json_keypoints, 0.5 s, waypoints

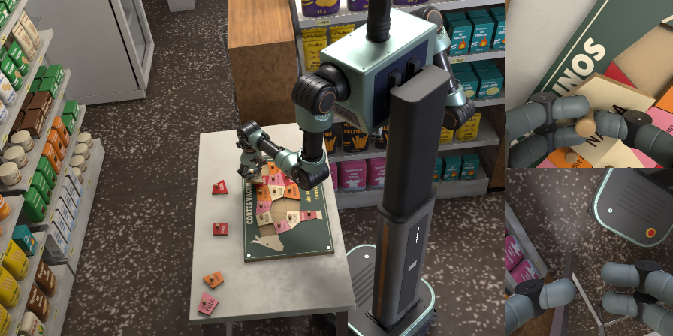R 218 -237 898, -4 4 -100, -51 86 6, 18, tips 0 -18 129, 12 17 131, -12 17 130. L 432 252 887, 9 1 -100, -6 -100 -1, 2, tips 0 11 130, 12 -8 131, -12 -8 131. Base. Camera -803 1048 2375, 60 -39 -70, -64 -76 -12
{"right": {"points": [222.6, -242.2, 1017.6, 227.4, -253.4, 896.8, 208.3, -220.9, 898.9], "thumb": [0.0, -18.1, 129.0], "index": [11.5, 16.7, 130.6], "middle": [-11.5, 16.8, 130.5]}, "left": {"points": [421.7, 250.8, 1006.8, 431.4, 240.9, 887.1, 432.7, 263.0, 887.4], "thumb": [0.0, 11.3, 129.6], "index": [11.5, -8.0, 130.6], "middle": [-11.5, -8.0, 130.6]}, "base": [0.0, 0.0, 0.000]}

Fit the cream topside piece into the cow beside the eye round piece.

{"right": {"points": [222.9, -242.1, 1017.8, 227.7, -253.3, 897.0, 208.4, -220.5, 899.2], "thumb": [0.0, -18.3, 129.1], "index": [11.5, 16.6, 130.0], "middle": [-11.5, 17.3, 130.4]}, "left": {"points": [458.6, 183.0, 1005.0, 470.7, 174.7, 885.4, 471.9, 195.0, 885.9], "thumb": [0.0, 10.0, 128.9], "index": [11.5, -6.3, 130.0], "middle": [-11.5, -7.7, 130.1]}}
